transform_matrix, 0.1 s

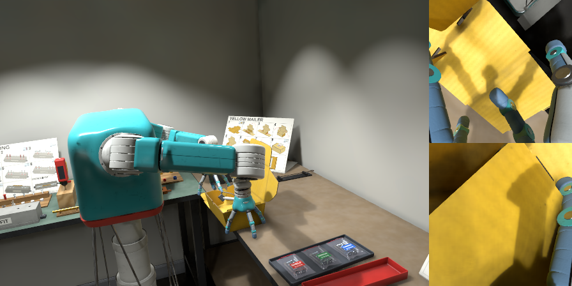R 415 -99 834, 2 0 -100, 100 5 2, 126, tips 0 -73 123, 81 0 118, 0 74 123, -73 0 123. L 393 218 863, 1 -16 -99, -100 -6 0, 126, tips 0 72 123, 97 0 108, 0 -72 123, 7 0 110. Base. Camera 27 -1158 1461, 26 93 -26, 95 -29 -8
right matrix: -0.053 0.998 0.016 0.415 0.999 0.052 0.002 -0.099 0.001 0.016 -1.000 0.834; gripper: 0.126; thumb: 0.000 -0.073 0.123; index: 0.081 0.000 0.118; middle: 0.000 0.074 0.123; ring: -0.073 0.000 0.123
left matrix: 0.058 -0.998 0.007 0.393 -0.986 -0.058 -0.156 0.218 0.156 0.002 -0.988 0.863; gripper: 0.126; thumb: 0.000 0.072 0.123; index: 0.097 0.000 0.108; middle: 0.000 -0.072 0.123; ring: 0.007 0.000 0.110
base: 0.000 0.000 0.000

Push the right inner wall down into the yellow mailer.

right matrix: -0.051 0.999 0.002 0.415 0.996 0.051 -0.072 -0.108 -0.072 -0.002 -0.997 0.817; thumb: 0.000 -0.072 0.123; index: 0.034 0.000 0.129; middle: 0.000 0.072 0.124
left matrix: 0.057 -0.998 0.012 0.397 -0.949 -0.058 -0.310 0.217 0.310 0.006 -0.951 0.868; index: 0.101 0.000 0.104
